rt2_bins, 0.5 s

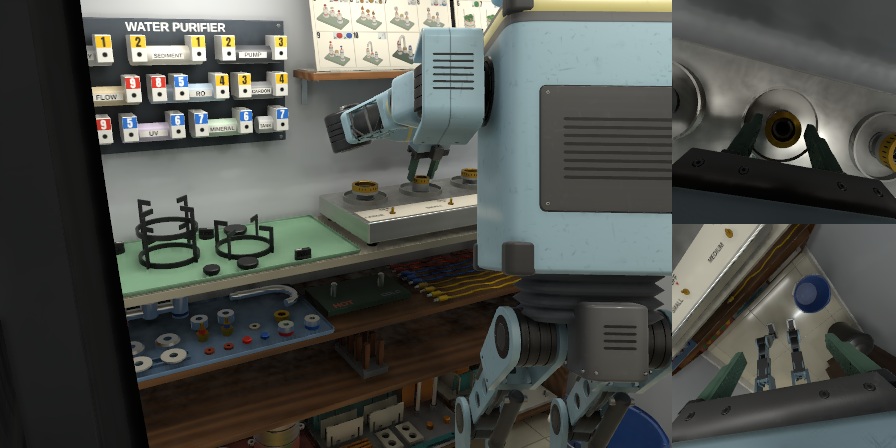R 310 -97 1053, 0 0 -100, 0 -100 0, 110. L 562 210 898, 30 16 -94, 48 -88 1, 59. Base. Camera -1009 421 1287, 95 2 -33, 2 -100 1

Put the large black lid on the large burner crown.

0 128 128 128 128 128 128 0 118 124 138 129 128 130 119 128 128 128
